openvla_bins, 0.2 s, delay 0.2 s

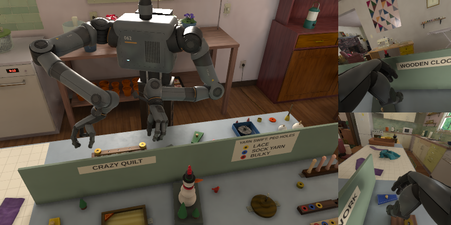R -359 135 1038, -3 99 14, -99 -5 14, 40, tips 17 19 123, 26 75 124, 6 75 124, -13 40 67. L -71 101 1087, -23 95 21, -58 -31 76, 39, tips 17 -19 124, 26 -75 125, 6 -75 124, -13 -40 66. Base. Camera 913, 1 -80 -60

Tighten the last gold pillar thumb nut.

done
